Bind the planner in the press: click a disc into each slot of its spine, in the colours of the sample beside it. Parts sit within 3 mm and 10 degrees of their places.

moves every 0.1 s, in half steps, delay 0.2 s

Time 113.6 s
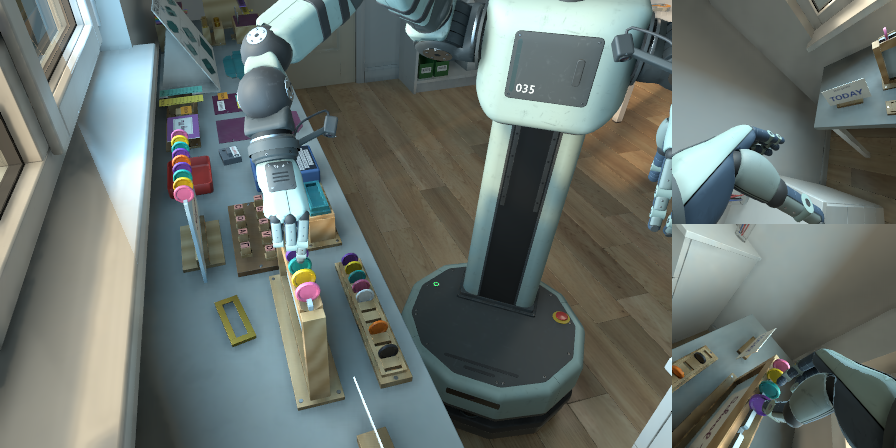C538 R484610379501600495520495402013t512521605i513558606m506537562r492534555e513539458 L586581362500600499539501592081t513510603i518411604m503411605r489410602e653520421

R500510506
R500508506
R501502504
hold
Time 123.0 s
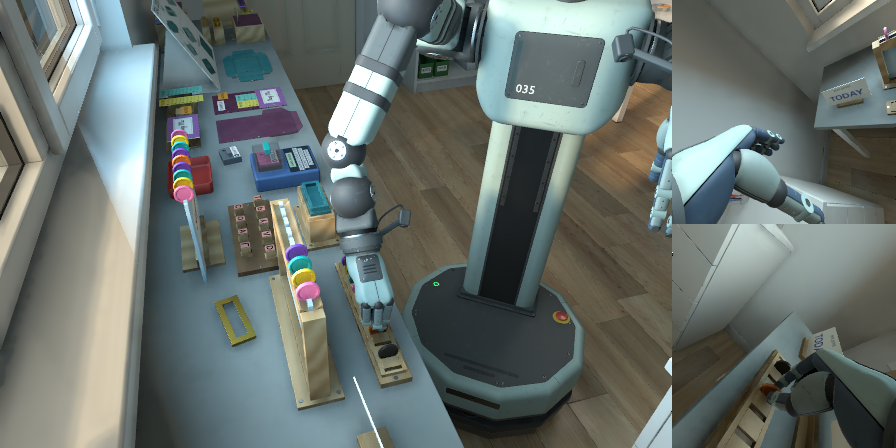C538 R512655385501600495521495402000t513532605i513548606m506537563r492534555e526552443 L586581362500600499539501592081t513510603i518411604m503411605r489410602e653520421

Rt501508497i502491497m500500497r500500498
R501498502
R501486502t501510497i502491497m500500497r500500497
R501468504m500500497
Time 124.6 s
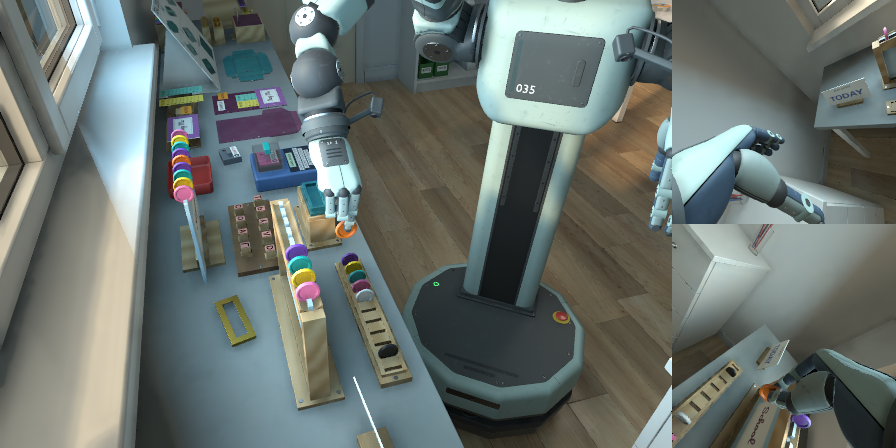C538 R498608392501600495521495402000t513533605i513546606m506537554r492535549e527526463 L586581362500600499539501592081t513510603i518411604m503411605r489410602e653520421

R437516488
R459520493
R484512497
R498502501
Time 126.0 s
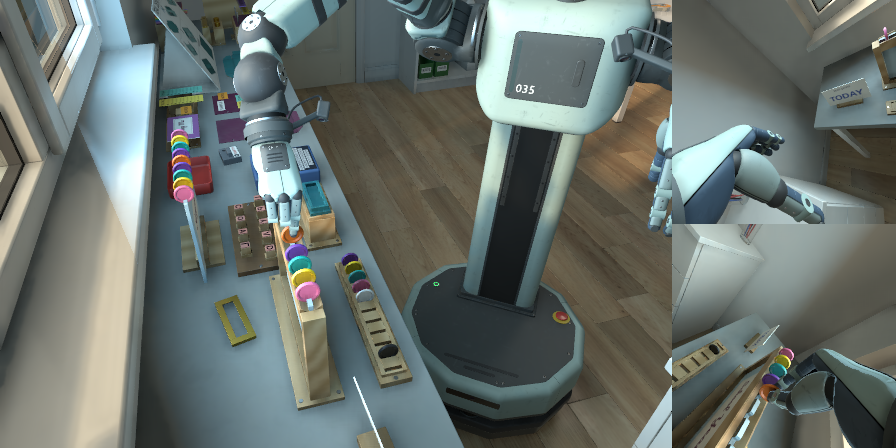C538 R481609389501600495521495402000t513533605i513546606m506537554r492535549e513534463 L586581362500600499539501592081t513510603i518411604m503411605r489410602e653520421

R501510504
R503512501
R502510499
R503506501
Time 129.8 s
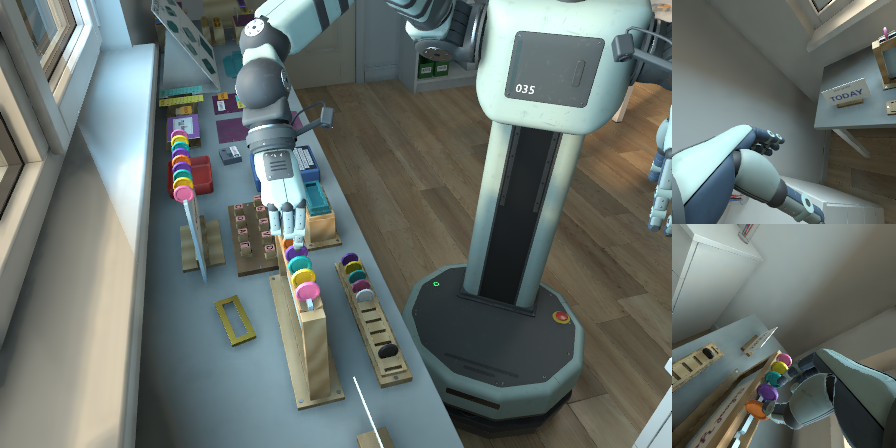C538 R482610385501600495521495402014t512521604i513558605m505537562r492534556e513536461 L586581362500600499539501592081t513510603i518411604m503411605r489410602e653520421

R499518503t501497501
hold
R499518503t501495502
R501514504
R506492506t502494502
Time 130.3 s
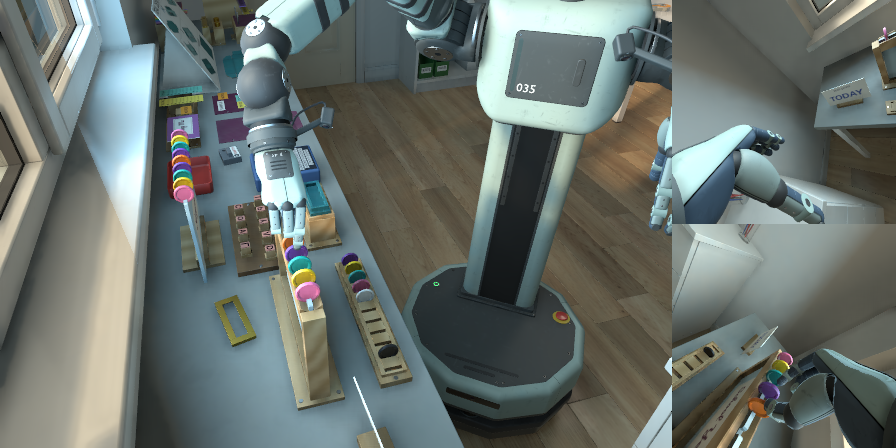C538 R482610386500600495521495402012t512523603i513558605m505537562r492534556e513536461 L586581362500600499539501592081t513510603i518411604m503411605r489410602e653520421

R515470514t501495501i500499500
R542456530t500498500i500495500
R570460550t499501499
R578490566i500495500
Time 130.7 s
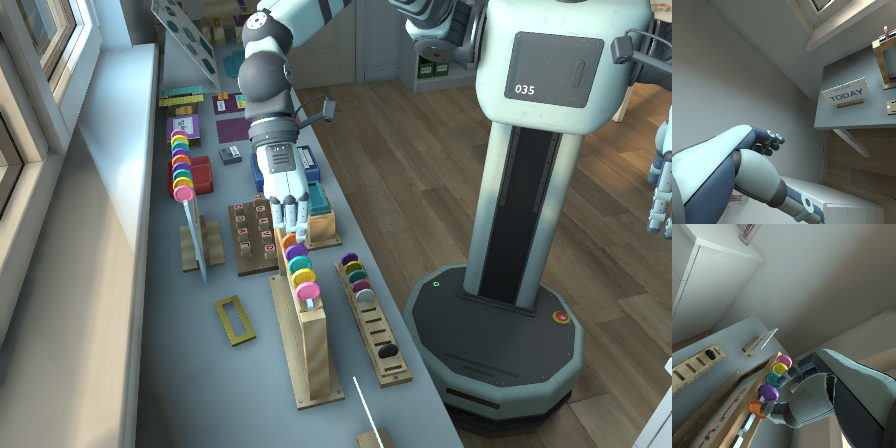C538 R484607387501600495520495402016t513519605i513557605m505537562r492534556e515534462 L585581361500600499539500592081t513510603i518411604m503411605r489410602e653520421

R565526573t500503500i500499500e555464511
R543556574t501507499i501496499m500500499r500500499
R525572572t500501500i500499500m500500501r500499500
R512580572t500502500i500498500m500500501r500499500
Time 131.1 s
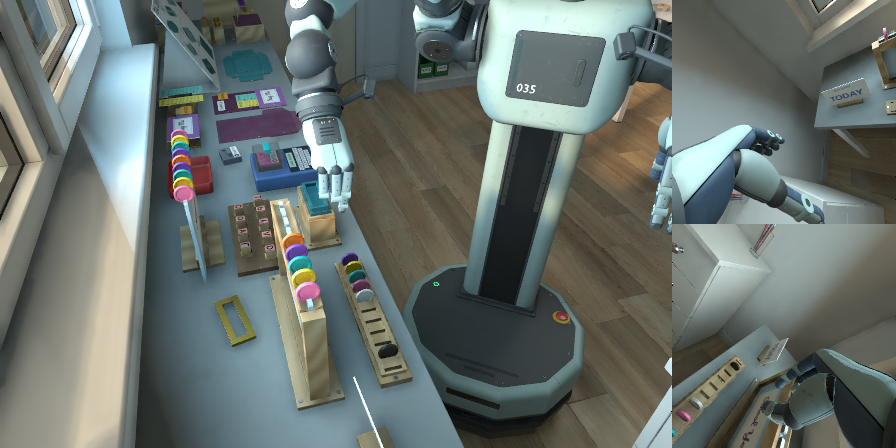C538 R499607401501600494521494402011t513521604i513553605m505537562r492534556e528522467 L586580362500600499539501592081t513510603i518411604m503411605r489410602e653520421

R506582572t500503500m500500501r500500501
R504584566
R502588561t500504500i500499500r500501500
R502592550t500501500i500498500m500500499
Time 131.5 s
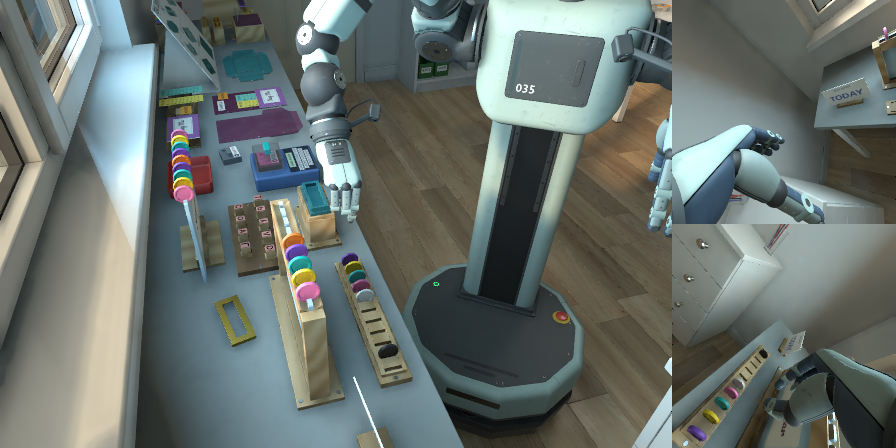C538 R502624415501600495521495402007t513525604i513551605m505537563r492533556e526523466 L586581362500600499539501592081t513510603i518411604m503411605r489410602e653520421

R500590538t500505499i501493498m500500498r500500498
R501574523t500501500i499500500m500500499r500499500
R502550512t500502500i500498500r500499500
R502526506t500505499i501496499m500500498r500500498
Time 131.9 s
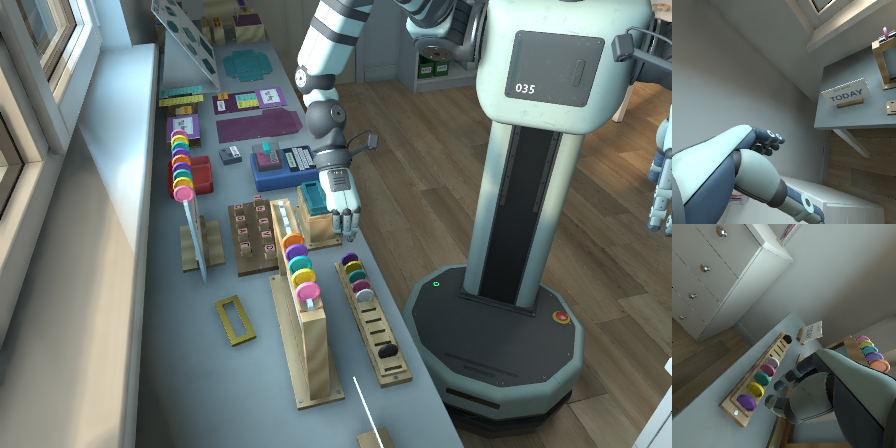C538 R502644425501600495521495402001t513528604i514547604m505537562r492534555e514534463 L586581362500600499539501592081t513510603i518411604m503411605r489410602e653520421

Rt500499500i500501500m500500501r500501500
Rt499499501i499504501
Ri499505501
R502500499r500500501
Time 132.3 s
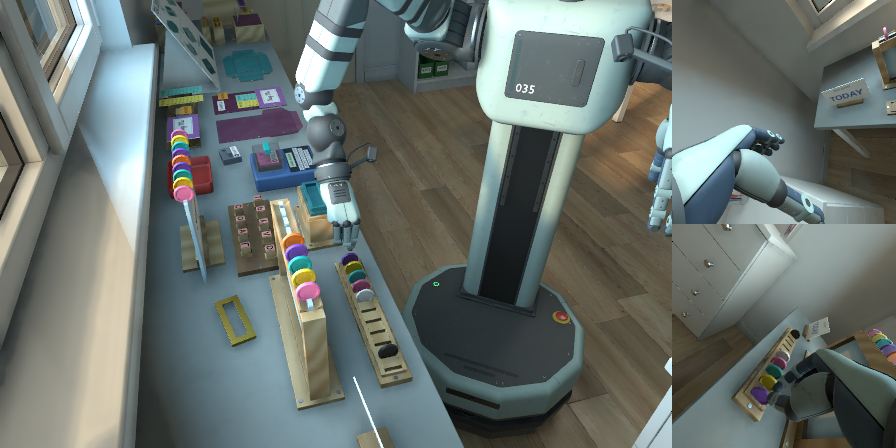C538 R502649426501600495521495402000t513530604i514546604m505537561r492534554e510539461 L586581362500600499539501592081t513510603i518411604m503411605r489410602e653520421

R504508499
R504518501
R503522501
R503520501t500503499i500499500
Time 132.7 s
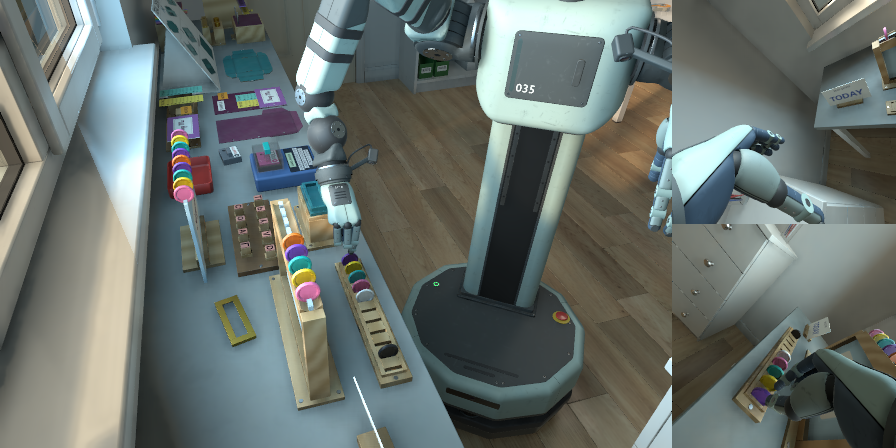C538 R502650426501600495521495402002t512529605i513550605m505537563r492534556e510540460 L586581362500600499539501592081t513510603i518411604m503411605r489410602e653520421

R503514501t500507499i500496500
Rt500506500
Ri500496500
Rt501501499
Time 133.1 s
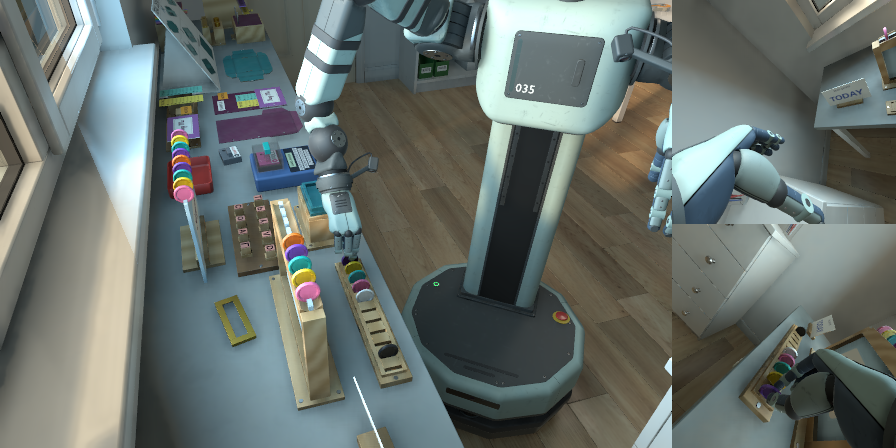C538 R502654426501600495521495402000t512532604i513548605m505537563r492534556e508543459 L586581362500600499539501592081t513510603i518411604m503411605r489410602e653520421

R501500502t501505497i501493497m500500498r500500498
Rt501506497m500500497
Rt501509497i502492497r500500497
Ri501493498m500500497
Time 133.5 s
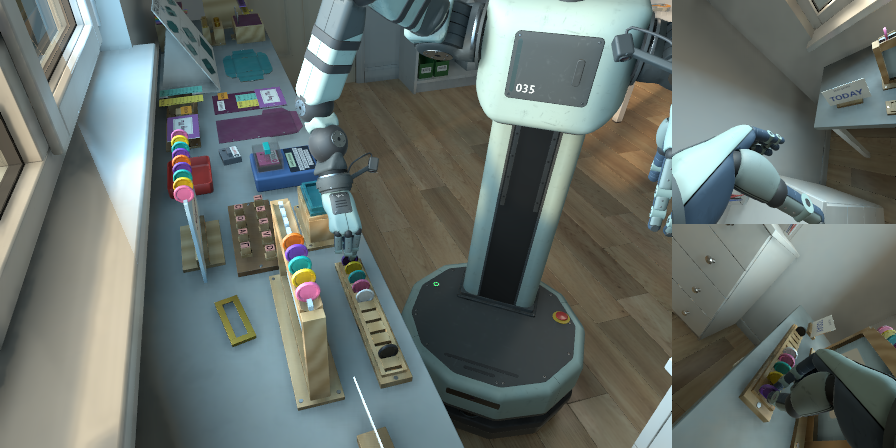C538 R502654426501600495521495402000t513532604i514546605m505537562r492534555e508544459 L586581362500600499539501592081t513510603i518411604m503411605r489410602e653520421

R503490501m500500497r500500498
R503474501t501507498r500500498
R501452497
R499428492m500500497r500500498
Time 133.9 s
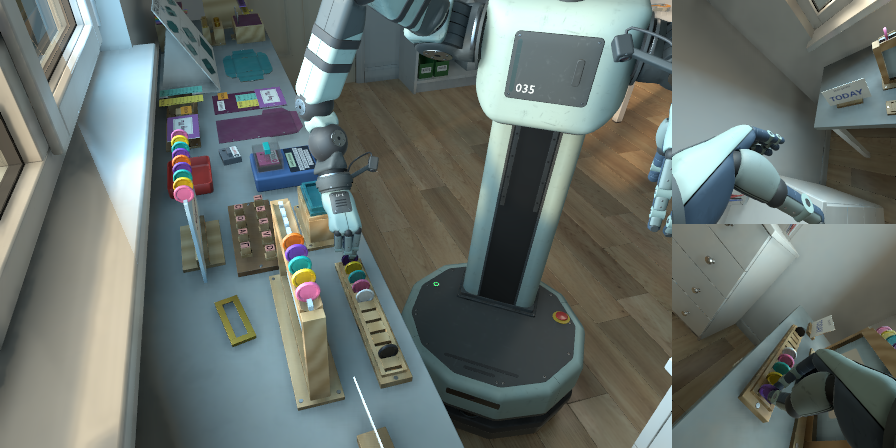C538 R502653426501600495521495402000t513533604i513547606m505537558r492534552e508543459 L586581362500600499539501592081t513510603i518411604m503411605r489410602e653520421

R500412483
R499404473
R498404463r500501498e559448518
R497406454
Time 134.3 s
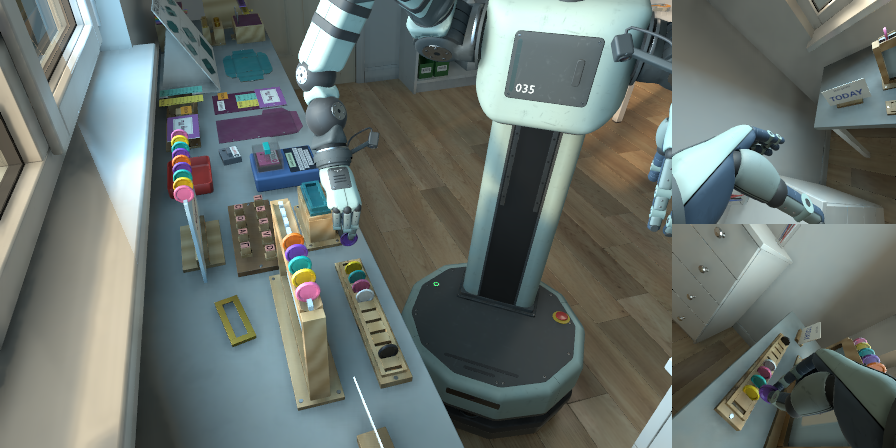C538 R502637423501600495521495402000t513533604i514546605m505537555r492534550e515532463 L586581362500600499539501592081t513510603i518411604m503411605r489410602e653520421

R494410447
R490414440
R478422438
R460432440
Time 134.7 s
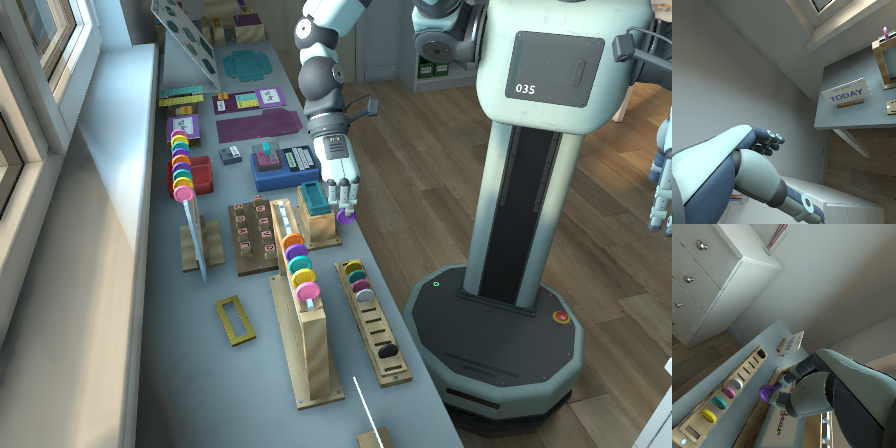C538 R500618412501600495521495402000t513533604i514546605m505537555r492535548e526523467 L586581362500600499539501592081t513510603i518411604m503411605r489410602e653520421

R441454446
R424484457
R426508469
R445520481
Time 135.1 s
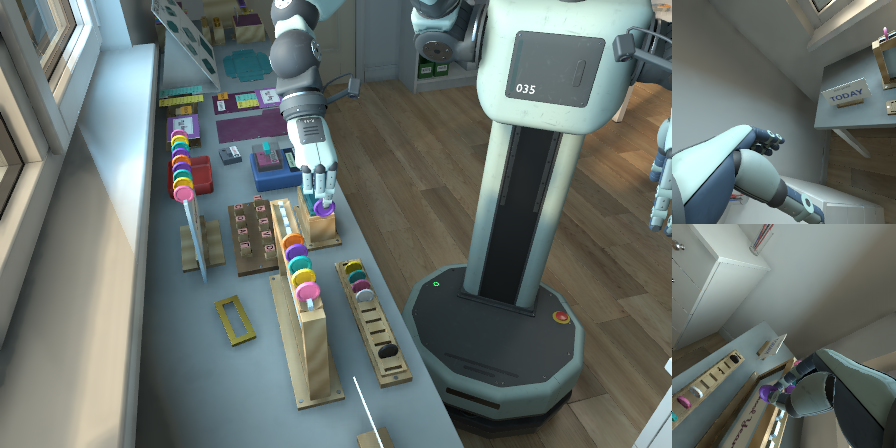C538 R490606399501600495521495402000t513533604i514546605m505537555r492535548e524523468 L586581362500600499539501592081t513510603i518411604m503411605r489410602e653520421

R470516491
R491506499
hold
hold
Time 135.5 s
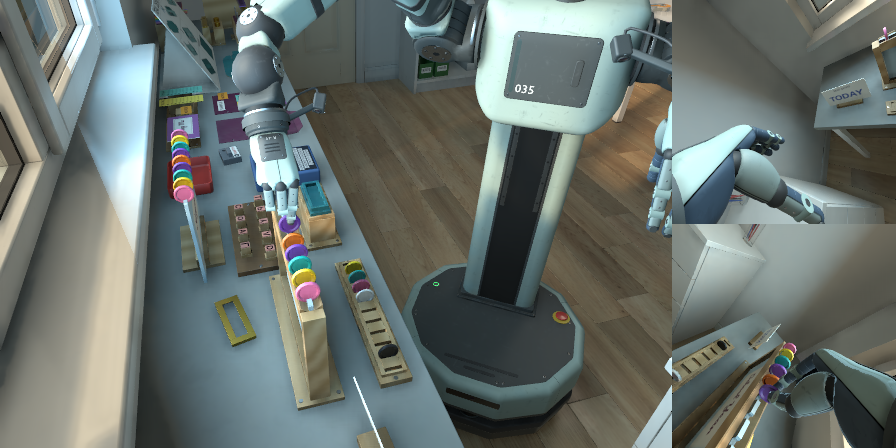C538 R479609396501600495521495402000t513533604i514546605m505537555r492535548e514531466 L585581362500600499539501592081t513510603i518411604m503411605r489410602e653520421

hold
R501502502494504500500
R501504502490506497500
R501508502493504498500
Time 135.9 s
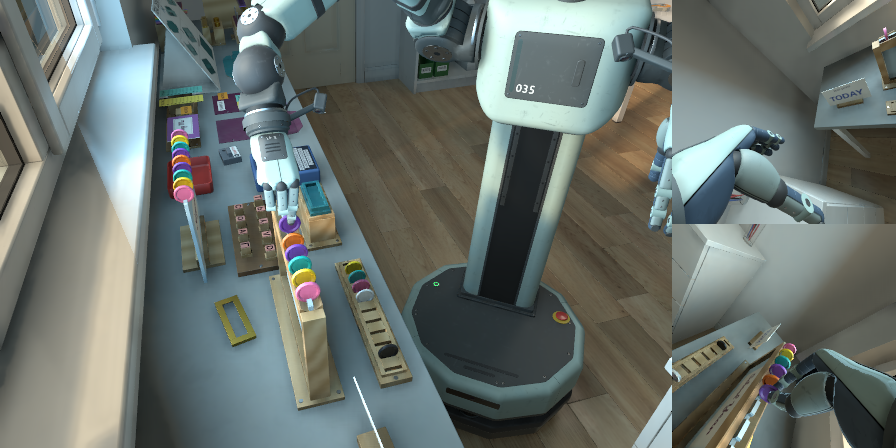C538 R480609396501600495520494402000t513533604i514546605m505537555r492535548e513532466 L586581362500600499539501592081t513510603i518411604m503411605r489410602e653520421

R501512502
R501512502
R503510501
hold
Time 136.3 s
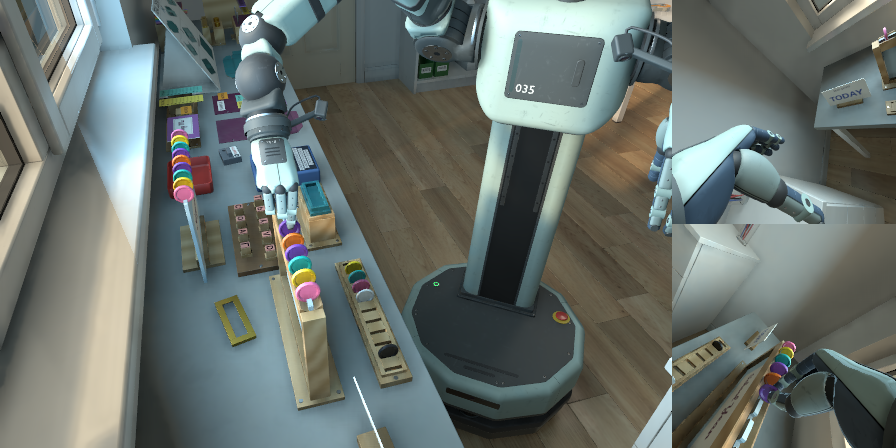C538 R480612396502600490518490402000t513533604i514546605m505537555r492535548e513532466 L586581362500600499539501592081t513510603i518411604m503411605r489410602e653520421

hold
hold
Rt500504499i500496499
Rt499500500i500499500
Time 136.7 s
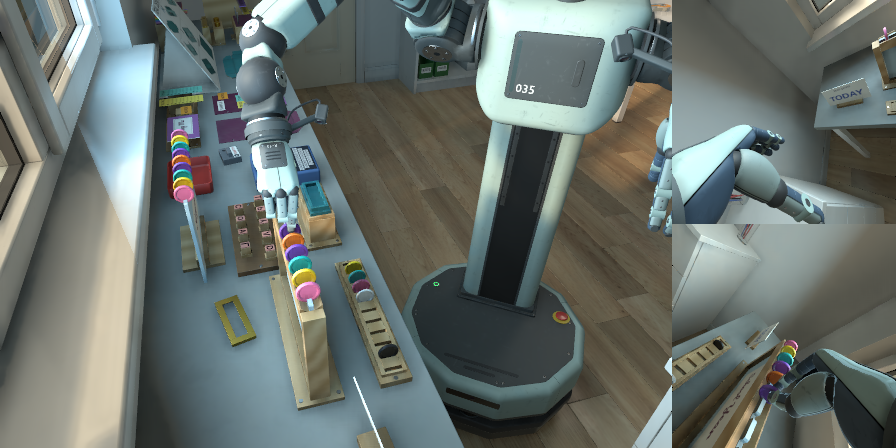C538 R480613396502600490518490402000t513533604i514546605m505537555r492535548e512532466 L586581362500600499539501592081t513510603i518411604m503411605r489410602e653520421

Rt500499500i500501500
hold
Rt501499500i500501500
Ri500501500
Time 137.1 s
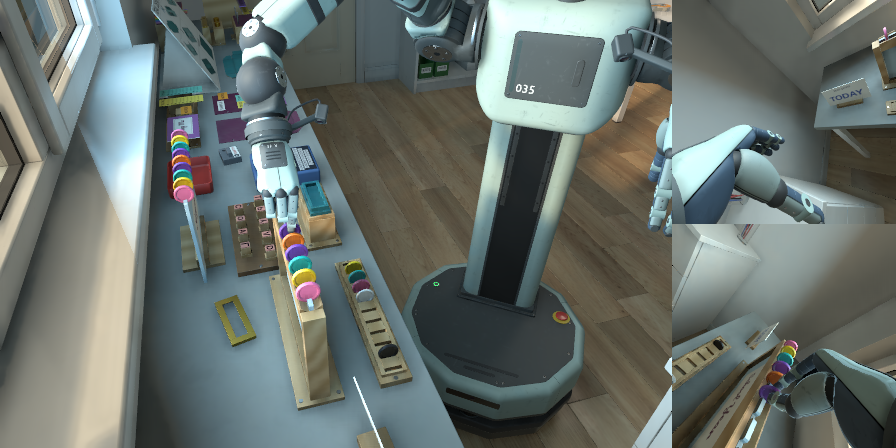C538 R480613396502600490518490402000t512532605i513547606m505537555r492535548e512532466 L586581362500600499539501592081t513510603i518411604m503411605r489410602e653520421

Rt500496500i499504500
hold
Rm500500502r500499502
Rm500500504r500499504
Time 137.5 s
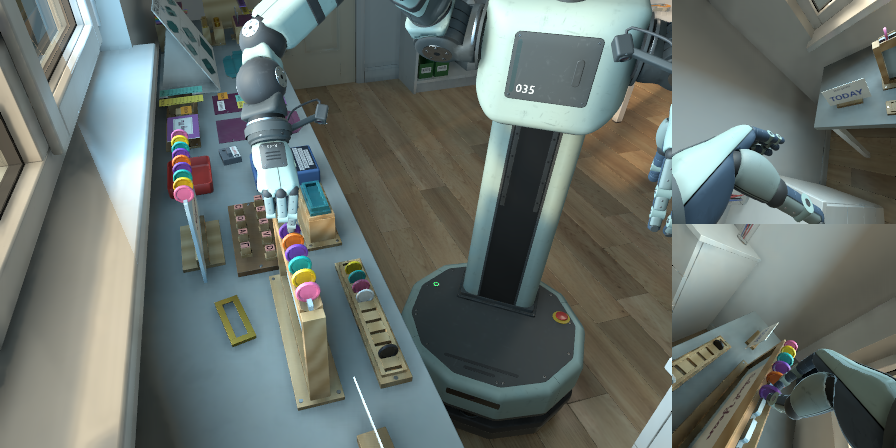C538 R480613396502600490518490402001t513530604i513549606m505537555r492535548e512532466 L586581362500600499539501592081t513510603i518411604m503411605r489410602e653520421

Rt500499500r500499505
Rm500501503r500500505
R501494502m500500502
R501486502m500500502r500500502
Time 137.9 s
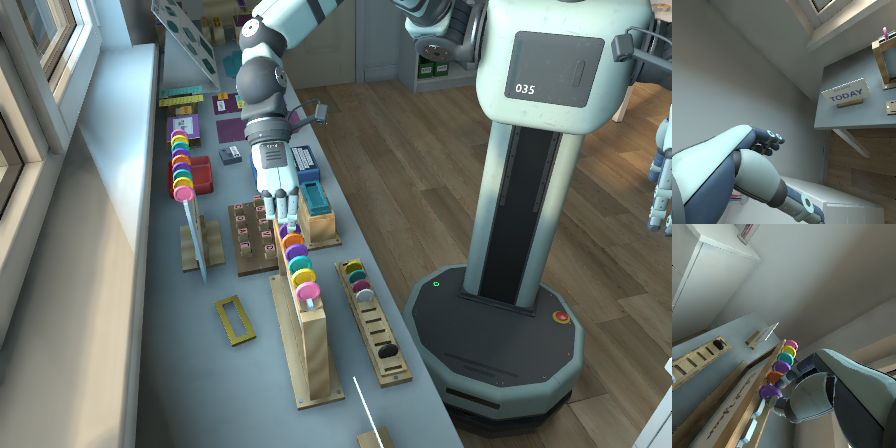C538 R480613396502600490518490402004t512527604i513552606m505537558r492534552e512532466 L586581362500600499539501592081t513510603i518411604m503411605r489410602e653520421

R504480499t500497500i500502499m500500502
R506478494503498501500t500494500i500506499
R507482485505496502500t500494500i500506500m500500502
R507494477507496502500
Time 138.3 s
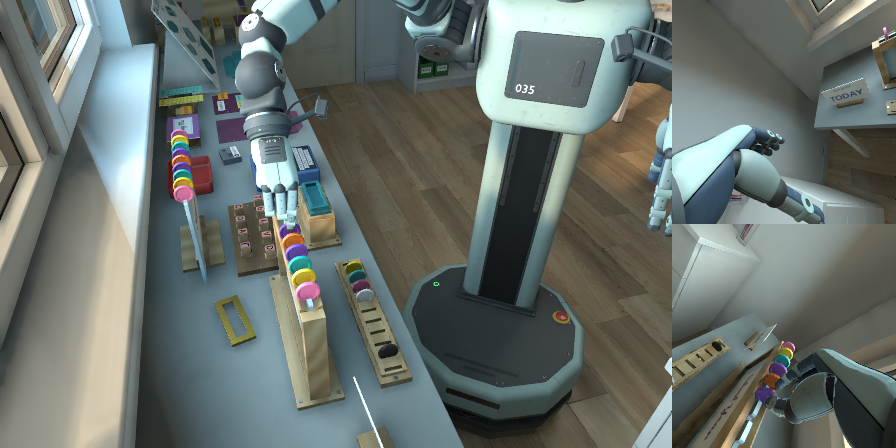C538 R480610395502600491518490402006t512526604i513552605m506537561r492534555e513532466 L586581362500600499539501592081t513510603i518411604m503411605r489410602e653520421

R507502478506496500500
hold
hold
hold
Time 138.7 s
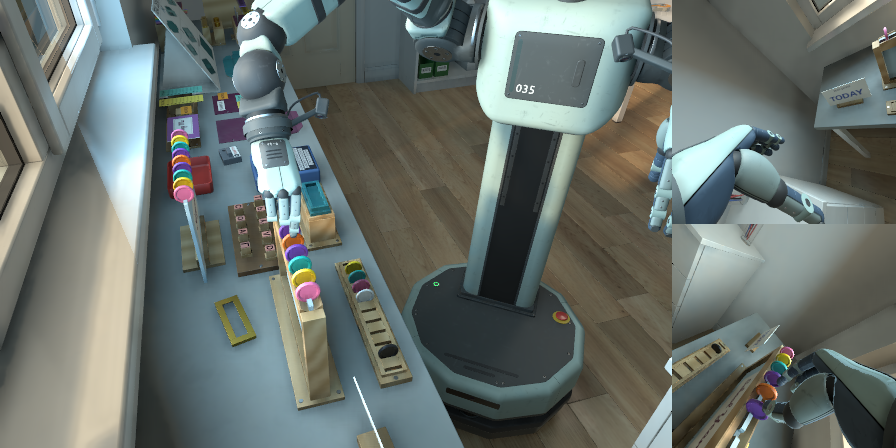C538 R481609391502600495521495402014t512521604i513558606m506537562r492534555e513533464 L586581362500600499539501592081t513510603i518411604m503411605r489410602e653520421

hold
R503498501
hold
R502504499
R501508502
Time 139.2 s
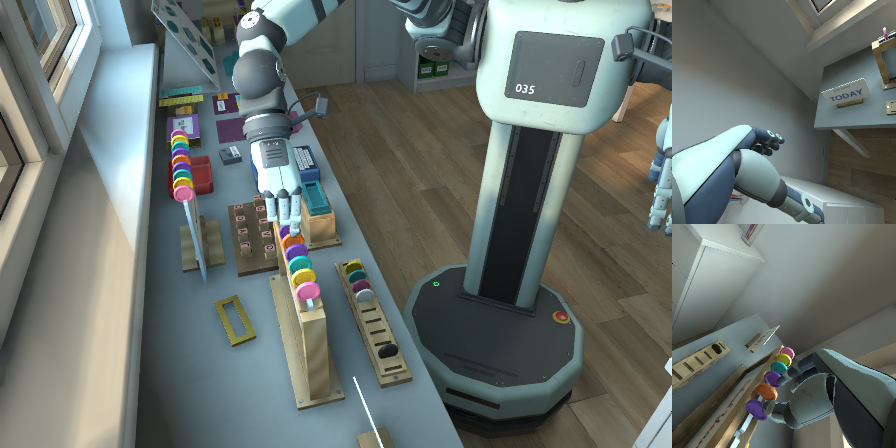C538 R481609391502600495521495402014t512521604i513558606m506537562r492534555e513534464 L586581362500600499539501592081t513510603i518411604m503411605r489410602e653520421

R499514504
R499518509
R500520506t501498501
hold
